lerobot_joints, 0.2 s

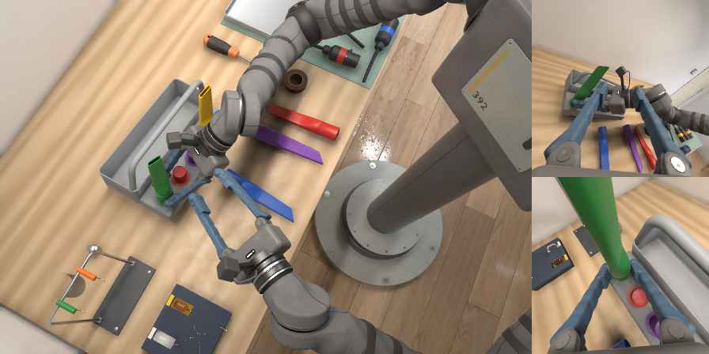R joints 32 33 -33 107 43 -82 -123, 676 -217 915, 77 9 -63, 12 -99 0, 34. L joints 59 24 -57 91 -86 46 -32, 592 -123 1094, 15 -97 -19, -90 -21 38, 46. Camera 600 83 1775, -14 -26 -96, -89 45 1
{"right_j1.pos": 31.9, "right_j2.pos": 33.0, "right_j3.pos": -33.1, "right_j4.pos": 107.2, "right_j5.pos": 43.2, "right_j6.pos": -82.3, "right_j7.pos": -123.1, "right_grip.pos": 28, "left_j1.pos": 59.1, "left_j2.pos": 23.7, "left_j3.pos": -56.7, "left_j4.pos": 91.2, "left_j5.pos": -86.5, "left_j6.pos": 45.5, "left_j7.pos": -31.9, "left_grip.pos": 37}

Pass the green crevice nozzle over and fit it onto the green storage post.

{"right_j1.pos": 34.8, "right_j2.pos": 31.9, "right_j3.pos": -34.0, "right_j4.pos": 105.0, "right_j5.pos": 47.9, "right_j6.pos": -88.4, "right_j7.pos": -122.7, "right_grip.pos": 0, "left_j1.pos": 59.1, "left_j2.pos": 23.7, "left_j3.pos": -56.7, "left_j4.pos": 91.3, "left_j5.pos": -86.4, "left_j6.pos": 45.5, "left_j7.pos": -31.9, "left_grip.pos": 37}
